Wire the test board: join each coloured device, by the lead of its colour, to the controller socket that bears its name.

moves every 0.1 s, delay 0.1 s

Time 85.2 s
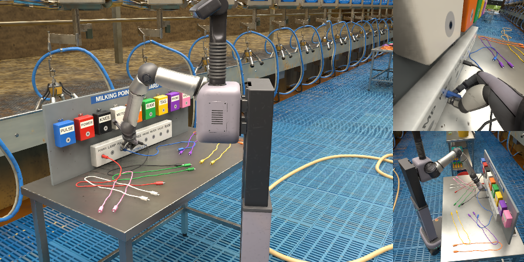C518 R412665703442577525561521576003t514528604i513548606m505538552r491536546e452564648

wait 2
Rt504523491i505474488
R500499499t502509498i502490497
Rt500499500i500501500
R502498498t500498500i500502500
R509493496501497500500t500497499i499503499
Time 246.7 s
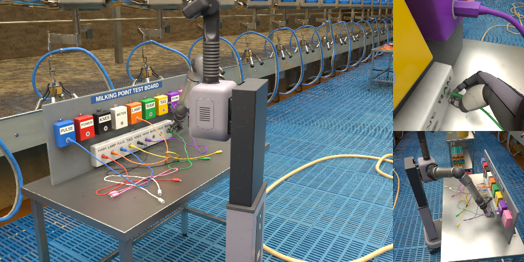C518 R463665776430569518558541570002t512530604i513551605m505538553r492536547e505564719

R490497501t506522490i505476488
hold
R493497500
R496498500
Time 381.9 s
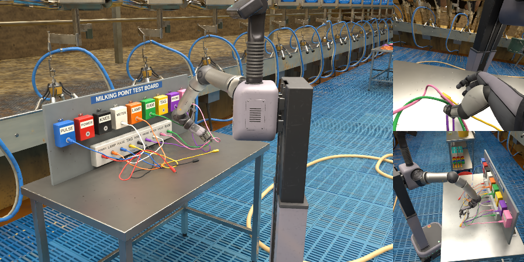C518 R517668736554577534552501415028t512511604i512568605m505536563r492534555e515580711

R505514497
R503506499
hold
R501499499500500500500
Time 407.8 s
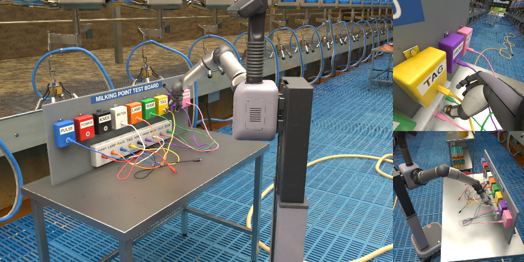C518 R466633765442579522557520579029t512511604i513568605m505536562r492534555e534550710

R520485449e505462473
R517490435e492458460
R513494427e489464460
R511499424e491474467
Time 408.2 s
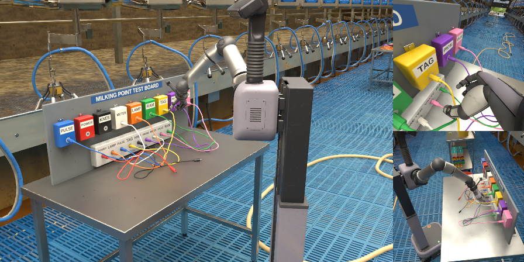C518 R472628743442578522557520580029t512511604i513568605m505536562r492534555e534536698

R509500424e493481474
R508501425
R507500429
R506500439
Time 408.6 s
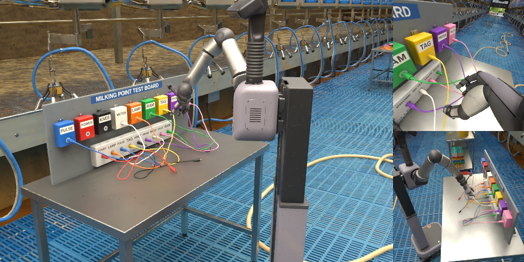C518 R475628717442578522557520579029t512511604i513568605m505536562r492534555e531530689

R504500453
R503500472
R501500487
hold
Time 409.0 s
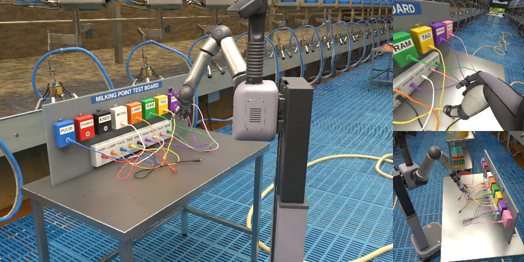C518 R477628705442578522558520579029t512511604i513568605m505536562r492534555e528529685

R500500498
hold
B500499501
B504493510
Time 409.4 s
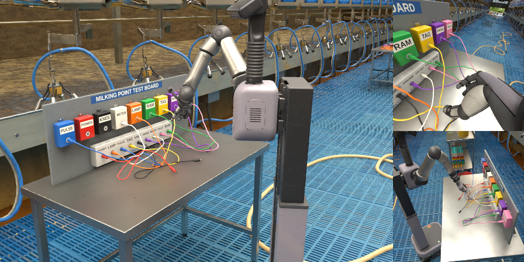C518 R477628705442579522557520579029t512511604i513568605m505536562r492534555e528529685

B512481527
B520469544
B525461555
B528458560
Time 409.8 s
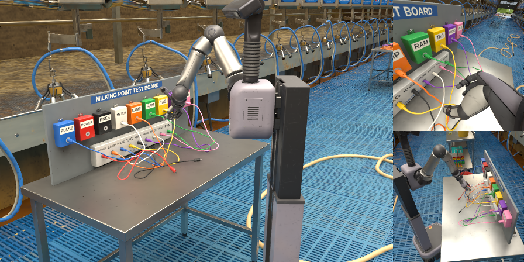C518 R460628705440578515547520586029t512511604i513568605m505536562r492534555e513529692

B526459557
B522466548
B515477533
B506490515
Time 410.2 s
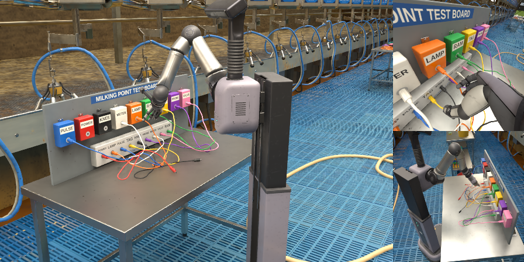C518 R438629705439579506534520592029t512511604i513568605m505536562r492534555e493529699

hold
hold
hold
hold
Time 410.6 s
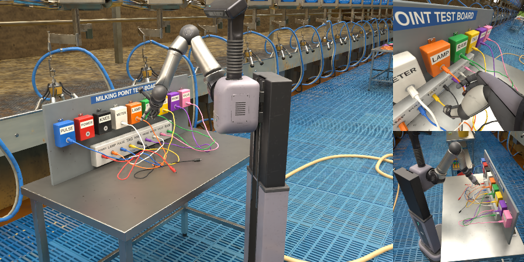C518 R439628704438578506534520592029t512511604i513568605m505536562r492534555e493529699

hold
hold
hold
R507505492500504500500
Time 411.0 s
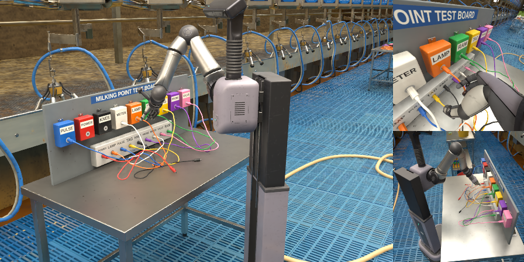C518 R438628704438579506534520592029t512511604i513568605m505536562r492534555e493529699

R514513485500509499500
R523524476501516498500
R529531468501521498500
R534536462501525498500
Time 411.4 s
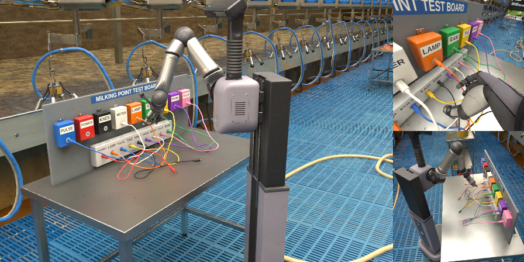C518 R445635698441579516549519585029t512511604i513568605m505536562r492534555e484533693

R537538459500528497500
R535537460500531497500
R531533464499535496500
R524525470499538496500
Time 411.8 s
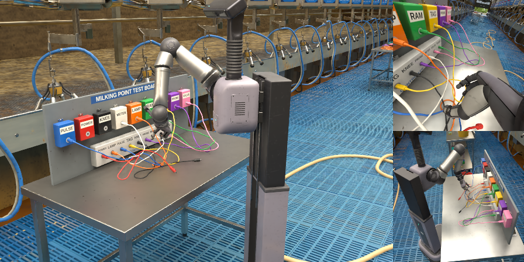C518 R457649684454581537578517561029t512511604i513568605m505536562r492534555e470545682

R516518477498540496500
R508510485498541496500
R502505490497541497500
R499502493497541497500
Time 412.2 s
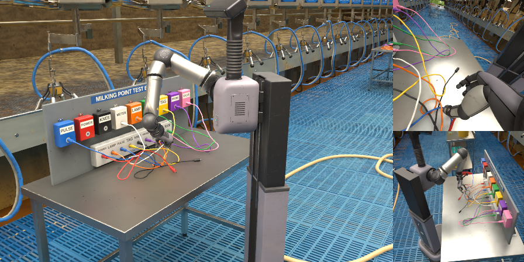C518 R462654678485584552599513508029t512511604i513568605m505536562r492534555e465554685

R498500495497541498500
R498500495496541498500
R498499496496541498500
R498499497496541499500e507513537
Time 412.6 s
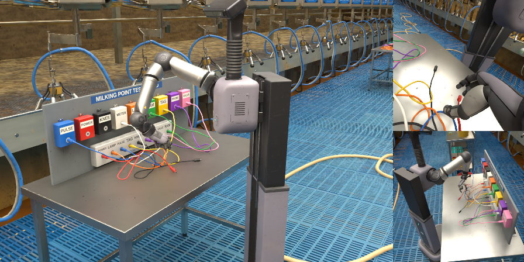C518 R462654677510586550593510464029t512511604i513568605m505536562r492534555e465558695

R498500497496541499500e512518546
R498500497496541500500e518521552
R499500498496541500500e523523553
R499499498496541501500e529521552
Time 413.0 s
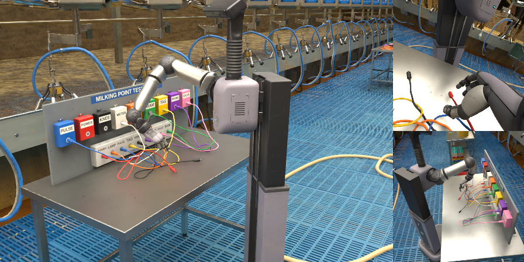C518 R462654675533588534562507422029t512511604i513568605m505536562r492534555e471565712

R500499497496541502500e534519549
R500500497496541502500
R500502498497541503500
R501507498497541503500
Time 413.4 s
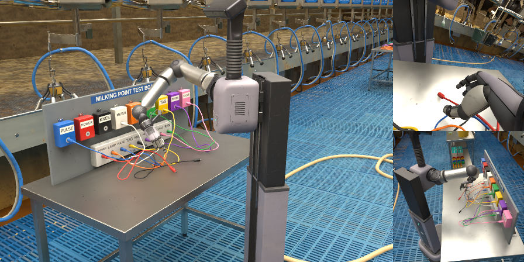C518 R462655674542590510516503401029t512511604i513568605m505536562r492534555e483571728

R502515497497539503500
R503531497498529502500
R505543497499518501500
R507542498500510501500e497521501
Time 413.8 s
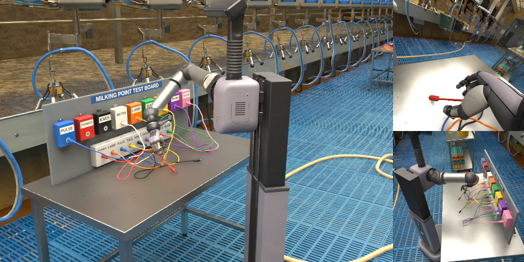C518 R463664673540591491477501403029t512511604i513568605m505536562r492534555e491577735

R507532497500507501500e500520502
R505518499
hold
hold
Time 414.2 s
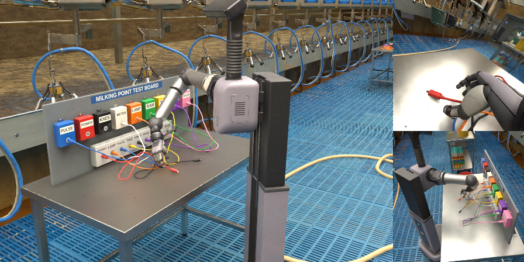C518 R465673672539591488471500404029t512511604i513568605m505536562r492534555e491582735

hold
hold
hold
R504501498499499499500t501503500i500497500
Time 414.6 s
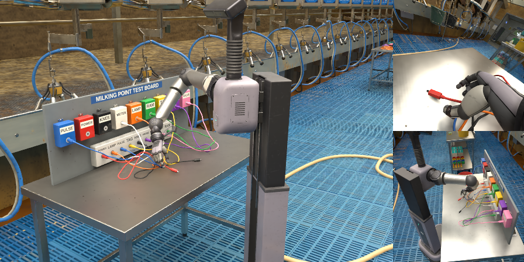C518 R465673672539591488471500404029t512511604i513568605m505536562r492534555e491582735

R508503497499498497500t501511500i500489500
R510504497498497496500t500505500i500496500
R511504497498497495500t501514498i502487498m500500498r500500498
R511505498498497495500t500503500i500495500m500501500r500500501
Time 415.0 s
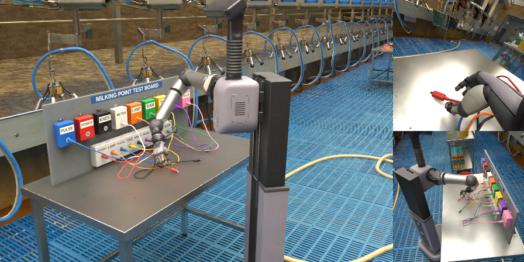C518 R468674671544589488474499403013t513521603i514557605m505536561r492534554e490583735

R511505498499496495500m500500501r500500501
R511505497499496495500t500500501r500500501e497506499
R511505497499497496500t500509498i501490497m500500499r500500499e498507499
R509507498499498497500t500501501i499500500m500501500r500500499
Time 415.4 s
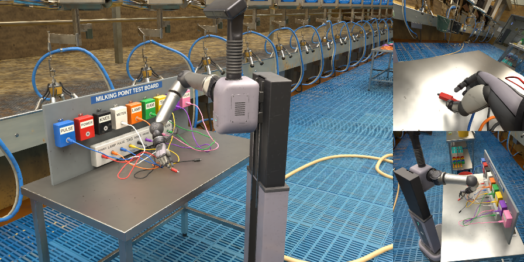C518 R472676671549586488478499402009t513523604i513554605m505536562r492534555e489585734

R506509499i500502501m500501500r500500501
R503509499i499505501m500500501r500500501
R502508498t500499500e500507499
R502506498e502507501
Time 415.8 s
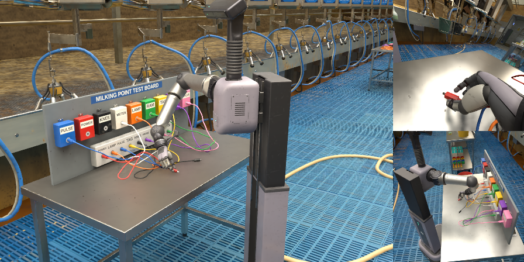C518 R473679671550586488479499402011t513522605i513555605m505537563r492534556e487587733

R502504499e502506501
R501502500e502504501
hold
hold
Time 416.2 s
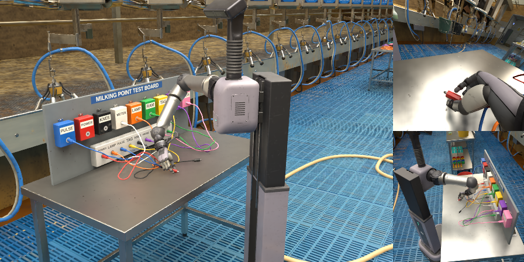C518 R474681671550586488479499402011t513523604i513556605m505537563r492534556e488589734

hold
Rt500504500i500497500
Rt500505500i501496500
Rt500505500
Rt500505500i501496500
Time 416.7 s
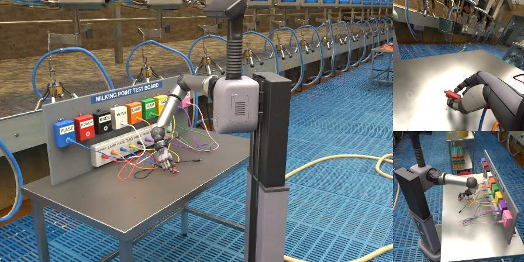C518 R474681671550586488479499402006t513526605i513553605m505537563r492534556e488589734

Rt500499500i500496500
Rt500506498i500495498
Rt501517494i502485494m500500497r500500498
Rt502526490i504478490
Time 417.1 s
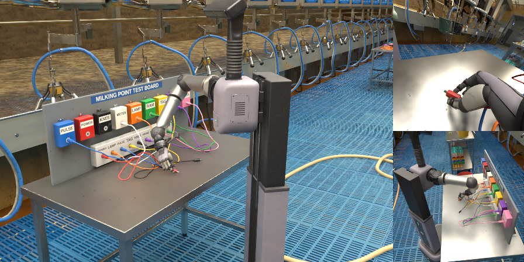C518 R474680671550586488479499402004t513527604i513551605m505537563r492534556e488589734

Rt503526489i505477489r500500497
Rm500500497
Rr500500498
Rm500500497r500500498
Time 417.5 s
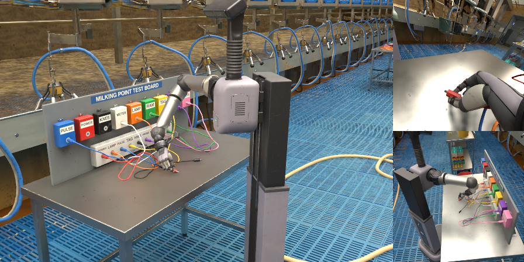C518 R474681671550586488479499402002t513529604i513550605m505537558r492534552e488589734

R500499499m500500497r500500498
R500496499
R500492499m500500498r500500498
R501485499m500500498r500500498
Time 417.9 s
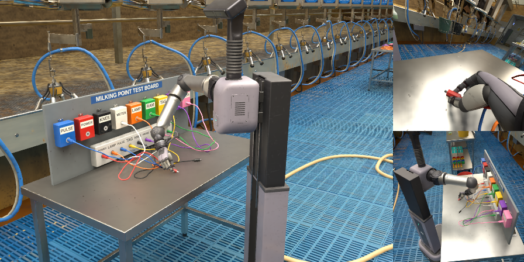C518 R474679671550586488479499402002t513529604i513550605m505537555r492534550e489588734

R501480499
R501478499m500501498r500501498
R500479499
R500485499
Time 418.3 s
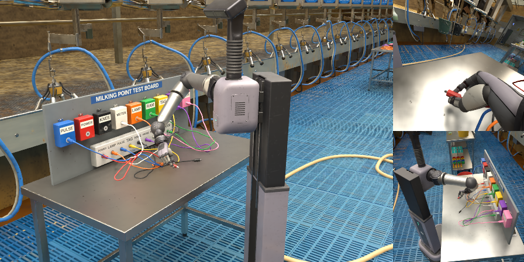C518 R474672671550586488479499402003t513529604i513550605m505538553r492535548e493586737

hold
Rr500501499
hold
hold
R498490499501495499500
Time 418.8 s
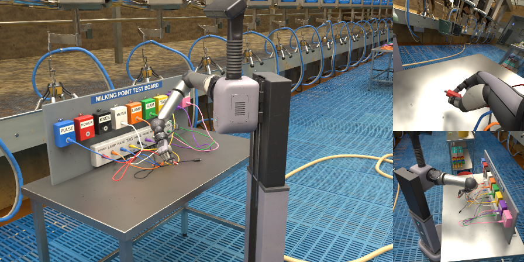C518 R474671670550586488479499402003t513529604i513550605m506538553r492536547e494585737

R494480497502489499500
R484472494503481499500
R476468491505474499500
R468466489506468498500
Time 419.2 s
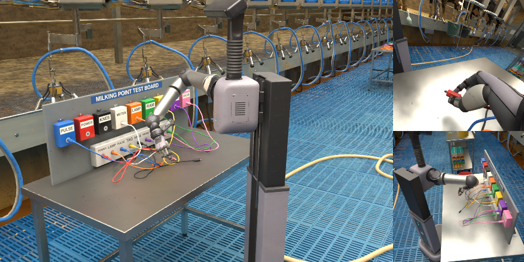C518 R469662670552585502499503400003t513529604i513550605m506538553r492536547e486581732

R464465487506464499500
R463465486506463499500
R463466485506462500500
R463469486507462501500
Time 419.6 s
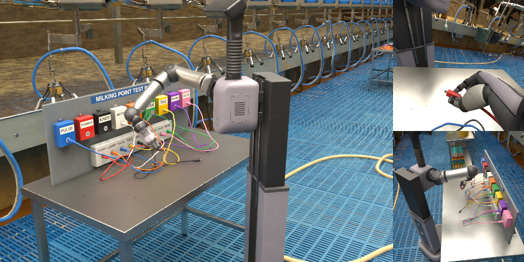C518 R455650666545584531543510410003t513529604i513550605m506538553r492536547e470573714

R463471486507462502500
R463473487506462503500
R464475487506462504500
R464478488505462504500
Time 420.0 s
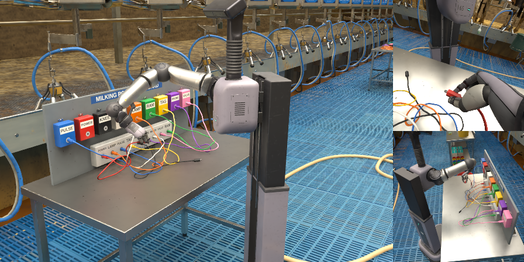C518 R441640663522582554579517441003t513529604i513550605m506538553r492536547e461570694

R464481489505461505500
R464484489504461505500
R464487489504461506500
R463490490503461507500
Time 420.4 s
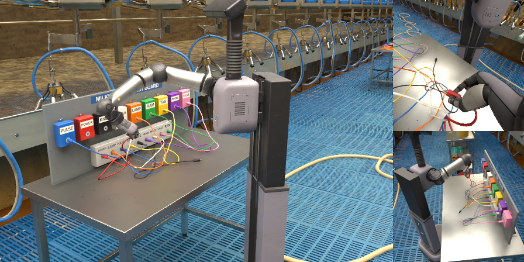C518 R424634659485578560596526491003t513529604i513550605m506538553r492536547e459568679

R463493491502461507500
R463495492501461507500
R462497493500461507500
R460498495500461507500
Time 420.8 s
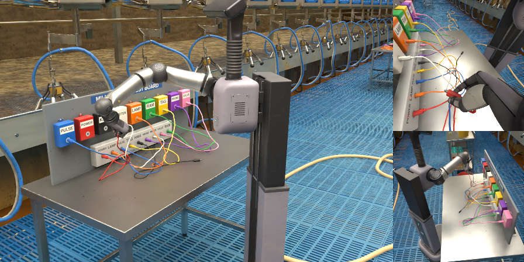C518 R411632656455576548589533532003t513529604i513550605m506538553r492536547e459567672

R458498498499462507500
R457499503498466506500
R459500508498471505500
R466501512498480503500
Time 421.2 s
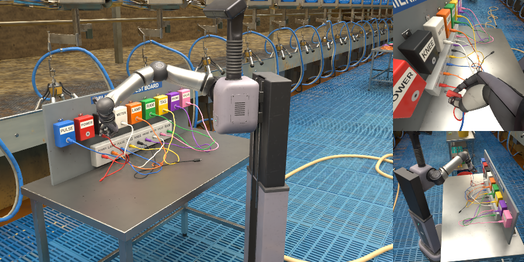C518 R395632656434572522565539565002t512529604i513550605m506538553r492536547e460565674

R475502512499488502500
R486501508
R495500504
hold
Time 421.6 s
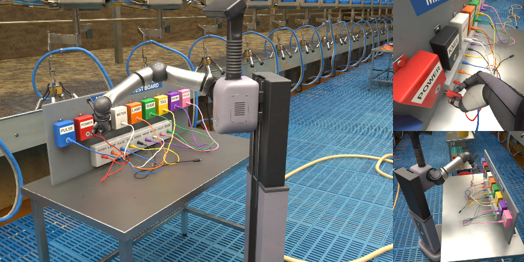C518 R388633659431571515557541571002t512529604i513550605m506538553r492536547e459567676

hold
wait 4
R502499498
hold
hold
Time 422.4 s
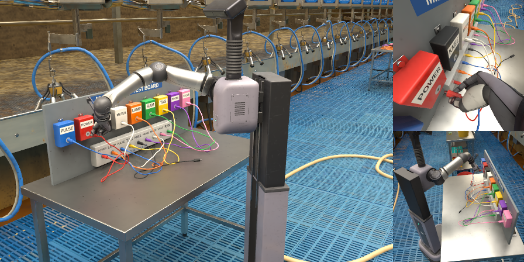C518 R388633659431571515557541571002t512529604i513550605m506538553r492536547e459567676

hold
Rt505525489
hold
R499499501501500501500
R495499504502499503500
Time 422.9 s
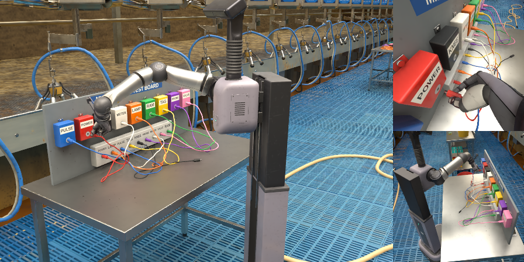C518 R388633659431571515557541571002t512529604i513550605m506538553r492536547e459567676

R492499506502499503500
R492499506
R494498504501500501500
R496498502
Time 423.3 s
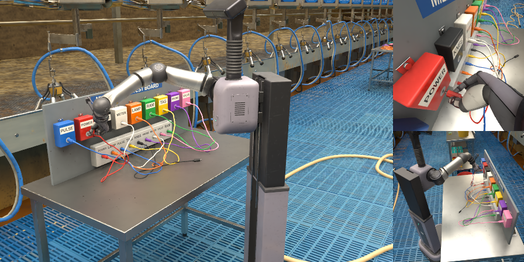C518 R385633662429569516556541572002t512529604i513550605m506538553r492536547e459568676

R498498501
R497498501
R497498501
hold
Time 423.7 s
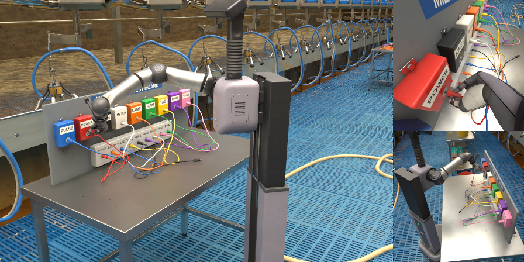C518 R384633662429569516556540572002t512530604i513551605m506538553r492536547e459568675

Rt506524489
hold
hold
R496499502t506526487i505474487
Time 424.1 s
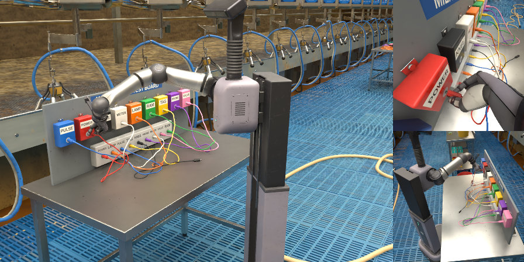C518 R384633662429569516556540572002t512530604i513551605m506538553r492536547e459568675

R494499502t506527487i505473487
R492498503
R490498504
R490498504t504527487i505471486
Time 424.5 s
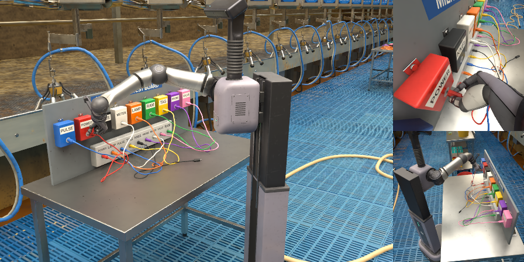C518 R383632662430569516556540572001t512531604i513552605m506538553r492536547e458569675

R490498504
hold
hold
R496500501i506468485
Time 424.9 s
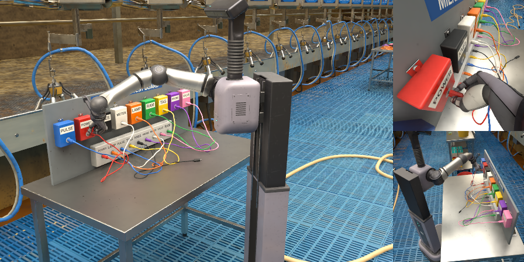C518 R383632662430569516556540572000t509533603i513554606m506538553r492536547e458570674

R499501500
hold
hold
hold
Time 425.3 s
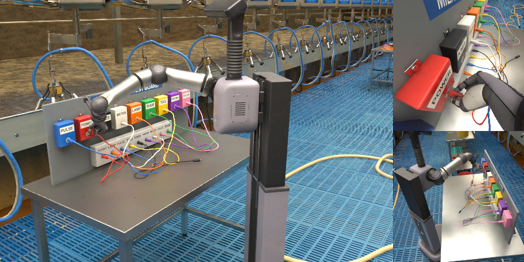C518 R383632662429569516556540572000t509533603i513553606m506538553r492536547e458569675

R497500500
R495500499
R493499500
R490498501
R490498502
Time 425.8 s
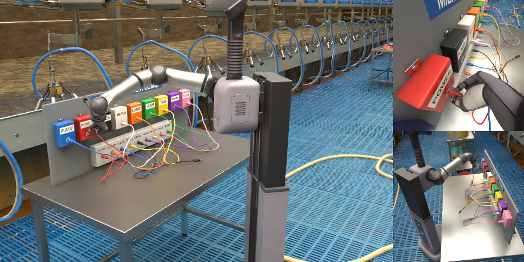C518 R383632662430569516556540572000t509534603i512554606m506538553r492536547e458570674

R489499503
hold
R491500502
R494500501
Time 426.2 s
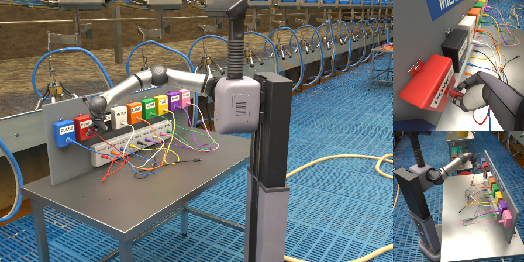C518 R382632662430569516556540572000t508534603i512555607m506538553r492536547e458571673

R497500500
R497500500
hold
R496500500
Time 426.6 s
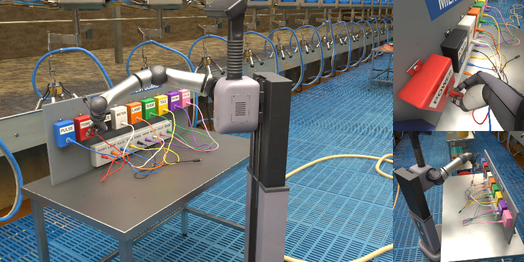C518 R383632662430569516556540572000t509534603i513554607m506538553r492536547e458570674

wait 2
R498500499t503513495i503482494
R499500497t499500500i500499500
R500500497t500498500i500501500
R502500496t500497500i499502500
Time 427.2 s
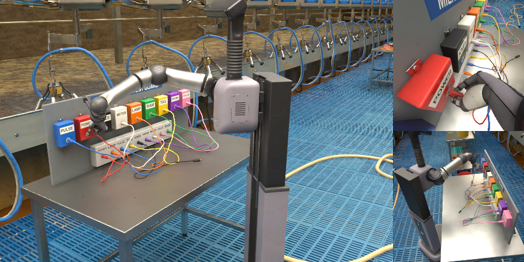C518 R382632662429569516556540572002t508533603i512556607m506538553r492536547e458570674

R507500495500499500500t501496500i500502499
R513501495500498500500t501494501i500502499m500500502r500499502
R516501495500497500500t502494501i500500499m500499505r500499504
R517501496t503495501i500498499m500498506r500499504
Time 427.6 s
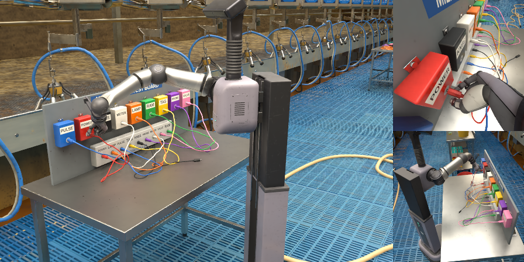C518 R385633660429569515555540573008t509528603i512559606m505538554r492535548e459567676

R512501497i501497500r500499505
R506500498500499499500i500497500m500500502r500499504
Rm500500502r500499504
Rt501499500
